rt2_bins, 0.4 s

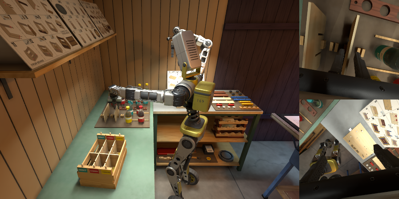R 302 -356 510, 0 0 -100, 0 -100 0, 110. L 623 147 109, 11 -22 -97, -88 -48 0, 24. Base. Camera -245 1105 826, 43 -78 -45, -87 -49 0

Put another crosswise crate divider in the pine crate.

0 128 128 128 128 128 128 0 128 128 116 128 128 128 199 128 128 128
